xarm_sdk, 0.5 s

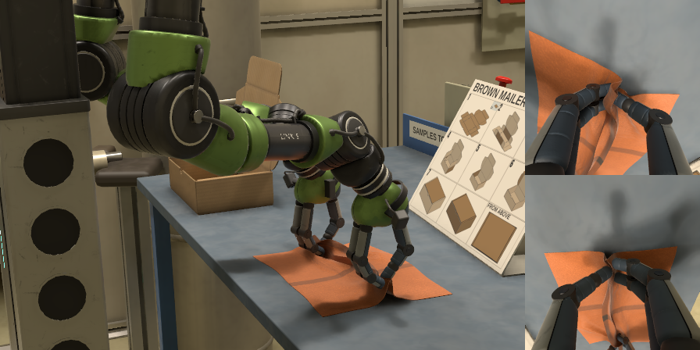R 367 -116 42, 0 0 -100, -100 2 0, 0, tips 0 -9 143, 12 8 144, -12 8 144. L 376 127 15, 0 0 -100, 97 23 0, 0, tips 0 6 141, 12 -6 144, -12 -6 144. Base. Camera -264 -1239 536, 35 90 -25, 93 -37 -4
right.set_servo_cartesian([366.8, -115.8, 41.7, -179.9, 0.1, -91.1])
right.set_gripper_position(0)
right.move_thumb(0.0, -8.7, 142.5)
right.move_index(11.5, 7.7, 144.2)
right.move_middle(-11.5, 7.7, 144.4)
left.set_servo_cartesian([376.5, 126.8, 14.6, -179.9, 0.1, 103.0])
left.set_gripper_position(0)
left.move_thumb(0.0, 6.0, 141.0)
left.move_index(11.5, -6.1, 143.6)
left.move_middle(-11.5, -6.5, 143.7)
base.move(0.0, 0.0, 0.0)

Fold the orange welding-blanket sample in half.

right.set_servo_cartesian([362.4, -114.8, 42.2, -179.9, 0.1, -91.1])
right.move_thumb(0.0, 4.9, 136.1)
right.move_index(11.5, -3.2, 139.2)
right.move_middle(-11.5, -3.1, 139.9)
left.set_servo_cartesian([372.3, 130.3, 29.0, -179.8, 0.1, 97.8])
left.move_thumb(0.0, -5.0, 136.0)
left.move_index(11.5, 3.9, 139.7)
left.move_middle(-11.5, 4.7, 140.0)
